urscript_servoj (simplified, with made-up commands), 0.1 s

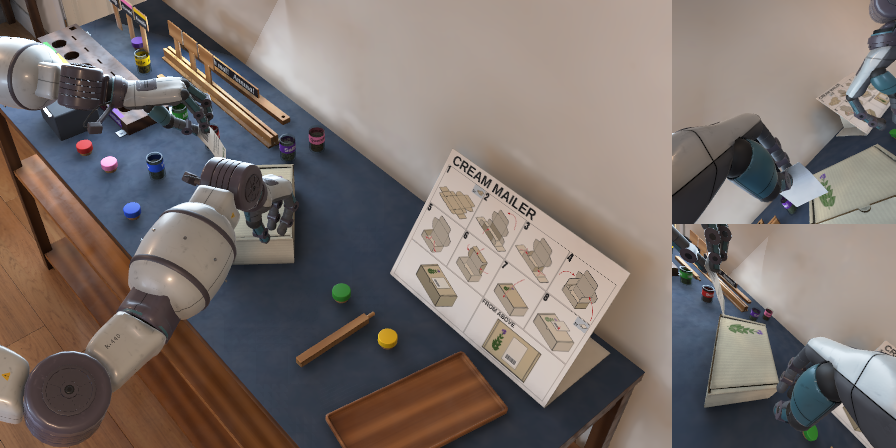R joints 85 28 -64 82 58 -63 11, 861 -22 145, 0 0 -100, 80 60 0, 14, tips 21 41 153, 30 75 154, 6 76 154. L joints 63 58 -49 115 12 -46 59, 793 246 222, 56 -8 -83, -82 13 -56, 0, tips 22 -49 152, 30 -65 154, 5 -67 154. Torso joints 490. Base. Camera 592 -1150 1324, 24 66 -71, 94 -34 0
right: servoj([1.4875, 0.4814, -1.1094, 1.4271, 1.0101, -1.0922, 0.1982])
right: rq_move(225)
right: set_thumb([0.021, 0.041, 0.153])
right: set_index([0.030, 0.075, 0.154])
right: set_middle([0.006, 0.076, 0.154])
left: servoj([1.0928, 1.0067, -0.8599, 2.0150, 0.2072, -0.7996, 1.0263])
left: rq_move(255)
left: set_thumb([0.022, -0.049, 0.152])
left: set_index([0.030, -0.065, 0.154])
left: set_middle([0.005, -0.067, 0.154])
set_torso([0.490])
set_base([0.000, 0.000, 0.0000])

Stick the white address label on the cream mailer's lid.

right: servoj([1.4884, 0.4823, -1.1083, 1.4296, 1.0102, -1.0928, 0.1992])
right: set_thumb([0.022, 0.041, 0.153])
right: set_index([0.030, 0.074, 0.154])
left: servoj([1.1166, 0.8814, -0.8839, 1.9361, 0.1317, -0.7584, 1.0045])
left: set_thumb([0.022, -0.055, 0.150])
left: set_index([0.030, -0.061, 0.152])
left: set_middle([0.006, -0.065, 0.153])
set_base([0.000, 0.000, 0.0001])
